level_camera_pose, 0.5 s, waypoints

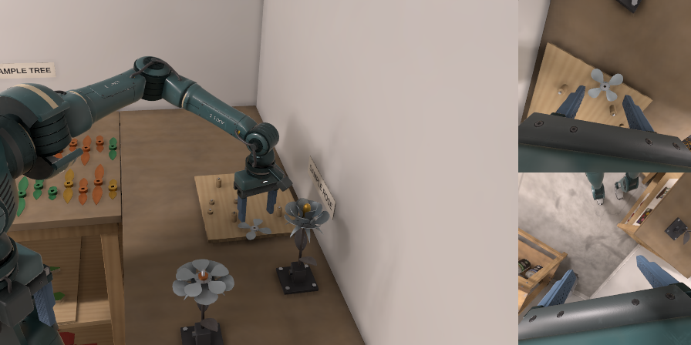R -265 558 432, 0 100 0, 47 0 88, 110. L 46 832 1076, 0 100 0, -87 0 -48, 68. Base. Camera 1800, 4 55 83, 100 -6 0
R434640358500600500547500588110 L512708519500600500413500452068 B500500500

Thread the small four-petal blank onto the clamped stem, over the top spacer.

L511718519499600500412500452068
